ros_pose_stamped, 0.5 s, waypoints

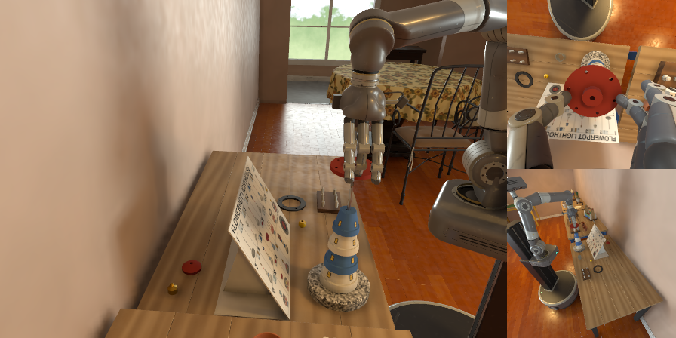R 335 361 394, 0 -1 -100, -52 85 -1, 81, tips 0 -49 176, 30 94 177, 0 56 178, -30 106 171. Base. Camera 72 1185 759, 50 -75 -43, -83 -56 1
pose: {position: {x: 0.3346, y: 0.3608, z: 0.3935}, orientation: {x: -0.271, y: 0.963, z: -0.003, w: 0.001}}
gripper: {position: 0.0812}
thumb: {thumb_x: 0.0000, thumb_y: -0.0490, thumb_z: 0.1763}
index: {index_x: 0.0303, index_y: 0.0945, index_z: 0.1766}
middle: {middle_x: 0.0000, middle_y: 0.0555, middle_z: 0.1782}
ring: {ring_x: -0.0303, ring_y: 0.1064, ring_z: 0.1713}
base: {forward: 0.0000, left: 0.0000, turn_left: 0.000}

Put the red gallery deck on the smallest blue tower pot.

pose: {position: {x: 0.3227, y: 0.3794, z: 0.3790}, orientation: {x: -0.300, y: 0.954, z: 0.001, w: 0.002}}
gripper: {position: 0.0657}
thumb: {thumb_x: 0.0000, thumb_y: -0.0344, thumb_z: 0.1738}
index: {index_x: 0.0303, index_y: 0.0944, index_z: 0.1767}
middle: {middle_x: 0.0000, middle_y: 0.0321, middle_z: 0.1756}
ring: {ring_x: -0.0303, ring_y: 0.1067, ring_z: 0.1710}
